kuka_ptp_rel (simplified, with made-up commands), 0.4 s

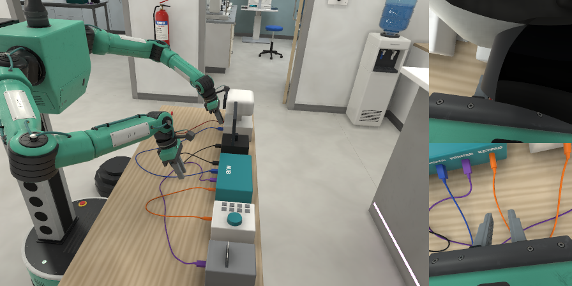R joints 72 52 -85 108 59 -73 60, 618 -260 926, 34 0 -94, -1 -100 0, 25. L joints 71 44 -88 85 -122 60 -130, 728 280 871, 42 0 -91, 0 -100 0, 27. Torso joints 685. Base. Camera 775 -1107 1573, -5 85 -52, 100 8 4

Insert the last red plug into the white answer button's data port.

R: PTP_REL {A1 0.01, A2 0.02, A3 0.00, A4 0.06, A5 -0.01, A6 -0.02, A7 0.03}
L: PTP_REL {A1 1.70, A2 3.31, A3 0.76, A4 7.19, A5 -1.04, A6 5.27, A7 6.84}
SET_base({forward -0.3, left 0.0, turn_left 0.03})
